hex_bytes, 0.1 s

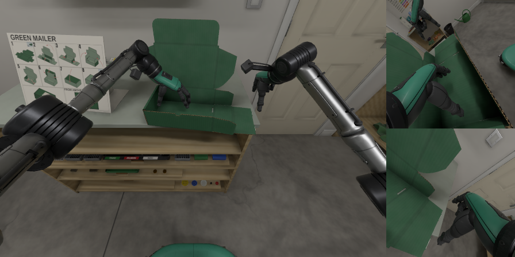R 243 327 467, 5 100 6, 9 -6 99, 70, tips 15 -12 123, 15 104 124, 6 44 74, -10 40 66, -21 39 60. L -83 373 488, -2 100 -1, -100 -2 4, 96, tips 15 12 123, 21 -106 124, 4 -106 125, -13 -107 122, -28 -104 102. Base. Head 0 39. Camera 1291, 0 73 68, 100 0 0

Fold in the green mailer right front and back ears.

8008008008008008004358008008008008008008008008008008008008008008007F9815894802801811000800800800800800800800800800800800800800800800800800800800800
